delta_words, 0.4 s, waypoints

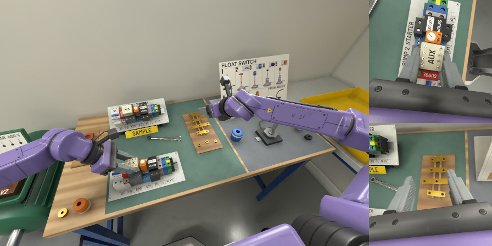R 100 405 472, -35 64 68, 89 0 46, 58. L -194 483 258, 56 81 17, 28 1 -96, 37. Base. Camera 584, 0 72 69, 100 0 0

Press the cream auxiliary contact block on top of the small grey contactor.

R down 1 away 1 L right 0 tipaway 0 open 19 B500500500
